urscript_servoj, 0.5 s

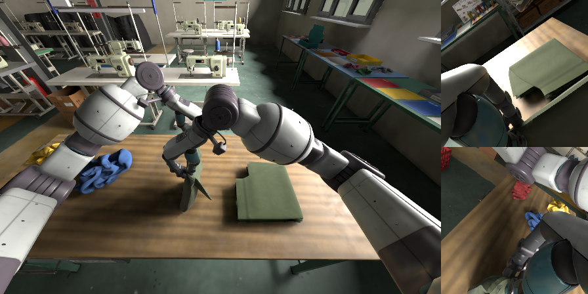R joints 79 26 -59 125 76 -82 -1, 467 114 1074, 0 -1 -100, 1 100 -1, 0, tips 20 46 153, 32 64 154, 7 68 154. L joints 74 39 -41 104 90 -90 -37, 654 117 1074, 0 2 -100, 0 100 2, 1, tips 23 -44 153, 31 -68 155, 7 -64 154. Torso joints 502. Base. Head 0 45. Camera 183 1 1472, 71 0 -71, 0 -100 0
servoj([1.3751, 0.4483, -1.0244, 2.1891, 1.3208, -1.4322, -0.0241]) # right
rq_move(255) # right
set_thumb([0.020, 0.046, 0.153]) # right
set_index([0.032, 0.064, 0.154]) # right
set_middle([0.007, 0.068, 0.154]) # right
servoj([1.2896, 0.6827, -0.7117, 1.8142, 1.5699, -1.5707, -0.6524]) # left
rq_move(253) # left
set_thumb([0.023, -0.044, 0.153]) # left
set_index([0.031, -0.068, 0.155]) # left
set_middle([0.007, -0.064, 0.154]) # left
set_torso([0.502])
set_base([0.000, 0.000, 0.0000])
set_head([0.0003, 0.7857])

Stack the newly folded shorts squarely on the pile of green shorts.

servoj([1.2865, 0.5793, -1.0129, 2.2655, 1.3191, -1.3887, -0.0907]) # right
set_thumb([0.026, 0.083, 0.136]) # right
set_index([0.029, 0.044, 0.144]) # right
set_middle([0.007, 0.056, 0.148]) # right
servoj([1.2432, 0.6264, -0.7591, 1.8503, 1.4899, -1.5091, -0.6045]) # left
rq_move(255) # left
set_thumb([0.026, -0.082, 0.136]) # left
set_index([0.029, -0.043, 0.143]) # left
set_middle([0.007, -0.052, 0.148]) # left
set_base([0.000, 0.000, -0.0002])
